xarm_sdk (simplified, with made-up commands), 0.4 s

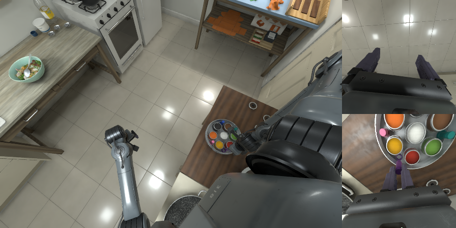R 17 -357 125, 0 1 -100, -10 -99 -1, 17. L 462 33 149, 0 0 -100, 0 100 0, 94. Base. Camera 199 -40 940, 25 -26 -93, -72 -69 0
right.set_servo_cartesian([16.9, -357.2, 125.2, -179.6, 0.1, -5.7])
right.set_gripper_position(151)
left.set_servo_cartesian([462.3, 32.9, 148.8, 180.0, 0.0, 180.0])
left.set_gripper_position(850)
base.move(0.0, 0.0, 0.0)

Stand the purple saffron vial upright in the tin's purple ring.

right.set_servo_cartesian([16.3, -356.5, 113.0, -179.7, 0.1, -5.8])
right.set_gripper_position(108)
left.set_servo_cartesian([462.2, 33.0, 148.9, 180.0, 0.0, 180.0])
base.move(0.1, -0.1, 0.0)
